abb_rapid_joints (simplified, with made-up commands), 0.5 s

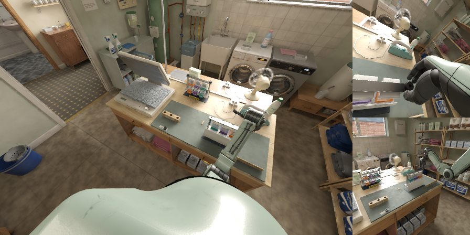R joints 8 28 93 -11 -85 15, 730 -118 256, 0 -1 -100, 90 -44 1, 33, tips 19 30 149, 31 82 150, 9 82 150, -14 48 79. Torso joints 830. Base. Camera 94 40 944, 54 33 -78, 53 -85 0
MoveAbsJ [8.3,27.9,92.8,-11.3,-84.9,15.1], v10, fine, tool0;
g_MoveTo 33.5;
Set_thumb [19.0,29.7,148.9];
Set_index [30.7,82.1,149.6];
Set_middle [8.5,82.5,149.7];
Set_ring [-13.5,48.4,79.0];
Set_torso [829.6];
Set_base [0.0,0.0,0.0];

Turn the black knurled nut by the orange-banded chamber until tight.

MoveAbsJ [17.8,31.7,86.1,20.2,-86.2,-30.5], v300, fine, tool0;
g_MoveTo 33.2;
Set_thumb [19.1,29.8,148.9];
Set_index [30.7,81.8,149.7];
Set_middle [8.6,82.4,149.7];
Set_ring [-13.5,48.3,79.7];
Set_base [-0.1,0.0,0.0];
